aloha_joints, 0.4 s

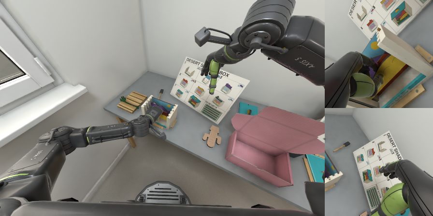R joints 102 46 -71 117 -105 98 -113, 457 -162 355, 0 0 -100, 100 0 0, 96, tips 15 -12 123, 21 106 124, 4 106 125, -13 107 122, -28 104 102. L joints 52 34 -82 113 -2 -64 56, 505 46 63, 46 7 -89, -78 50 -36, 0, tips 22 -59 116, 22 -74 127, 6 -44 74, -10 -40 67, -21 -39 60. Torso joints 429. Base. Head 2 48. Camera 102 2 596, 66 2 -75, 3 -100 0
[0.901, 0.593, -1.432, 1.973, -0.037, -1.119, 0.985, 0.00, 0.022, -0.059, 0.116, 0.022, -0.074, 0.127, 0.006, -0.044, 0.074, -0.010, -0.040, 0.067, -0.021, -0.039, 0.060, 1.787, 0.810, -1.243, 2.042, -1.828, 1.709, -1.975, 1.00, 0.015, -0.012, 0.123, 0.021, 0.106, 0.124, 0.004, 0.106, 0.125, -0.013, 0.107, 0.122, -0.028, 0.104, 0.102, 0.429, 0.000, 0.000, 0.000, 0.026, 0.842]

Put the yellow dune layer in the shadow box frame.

[0.859, 0.585, -1.462, 1.915, -0.120, -1.063, 1.036, 0.00, 0.023, -0.062, 0.114, 0.021, -0.069, 0.126, 0.006, -0.043, 0.075, -0.010, -0.040, 0.066, -0.021, -0.039, 0.061, 1.788, 0.810, -1.242, 2.042, -1.828, 1.709, -1.975, 1.00, 0.015, -0.012, 0.123, 0.021, 0.106, 0.124, 0.004, 0.106, 0.125, -0.013, 0.107, 0.122, -0.028, 0.104, 0.102, 0.429, 0.000, 0.000, 0.000, 0.026, 0.842]
